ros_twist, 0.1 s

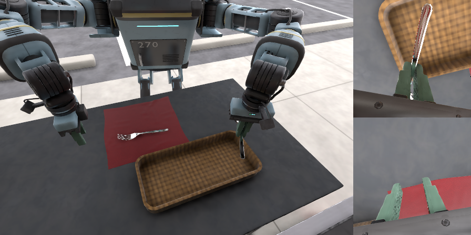R 588 -260 103, -1 0 -100, -97 -25 1, 35. L 617 249 107, 1 0 -100, -27 -96 -1, 6. Base. Camera 960 -2 552, -69 8 -72, 9 100 2

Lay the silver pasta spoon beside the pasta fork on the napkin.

right_twist: {linear: {x: 0.035, y: 0.062, z: -0.013}, angular: {x: 0.00, y: 0.00, z: 0.00}}
right_gripper: {position: 0.035}
left_twist: {linear: {x: -0.105, y: -0.256, z: -0.002}, angular: {x: -0.04, y: 0.02, z: -0.87}}
left_gripper: {position: 0.000}
cmd_vel: {linear: {x: 0.000, y: 0.000}, angular: {z: 0.00}}
